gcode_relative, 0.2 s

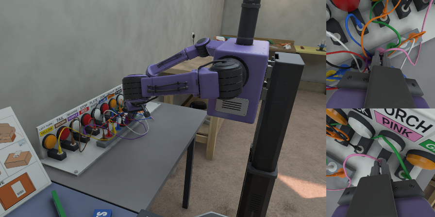R 653 -288 60, 42 31 -85, 62 -78 2, 10. L 558 -61 60, 44 -30 -85, -58 -82 -1, 10. Base. Camera -29 1000 634, 33 -86 -40, -93 -37 4

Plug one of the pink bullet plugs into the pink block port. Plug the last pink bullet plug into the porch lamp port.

T1 G91 G1 X-1.3 Y-0.4 Z12.8 A1.3 B-1.7 C-0.1 S0.1
T2 G91 G1 X-0.4 Y1.2 Z12.7 A-1.4 B-1.8 C0.3 S0.4
